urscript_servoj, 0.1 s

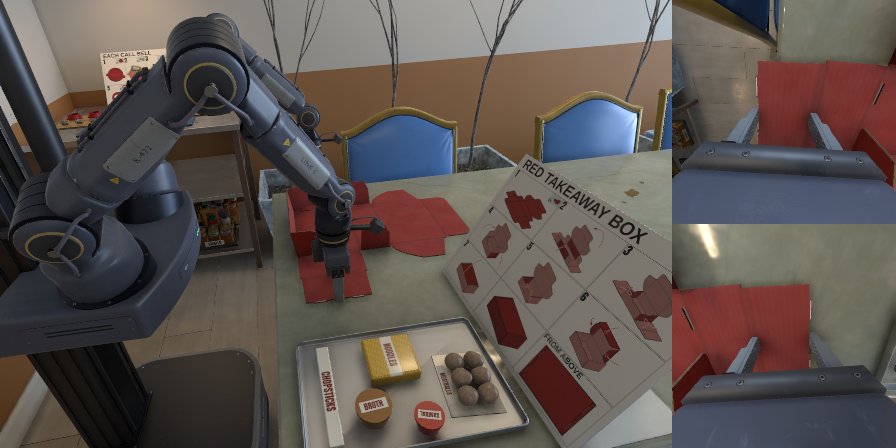R joints -8 53 -1 97 -28 35 31, 486 -117 16, 0 5 -100, 0 -100 -5, 71. L joints 33 46 13 90 -36 44 2, 483 370 16, 0 -6 -100, 0 -100 6, 72. Torso joints 495. Base. Camera 421 -770 571, 9 85 -52, 99 -14 -5
servoj([-0.1403, 0.9292, -0.0252, 1.6895, -0.4877, 0.6177, 0.5332]) # right
rq_move(90) # right
servoj([0.5699, 0.7978, 0.2295, 1.5643, -0.6367, 0.7765, 0.0395]) # left
rq_move(89) # left
set_torso([0.495])
set_base([0.000, 0.000, 0.0000])

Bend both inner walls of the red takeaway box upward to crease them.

servoj([-0.1384, 0.9039, -0.0081, 1.6937, -0.4740, 0.6362, 0.5224]) # right
rq_move(94) # right
servoj([0.5668, 0.7733, 0.2429, 1.5716, -0.6202, 0.7977, 0.0314]) # left
rq_move(92) # left
set_base([0.000, 0.000, -0.0003])
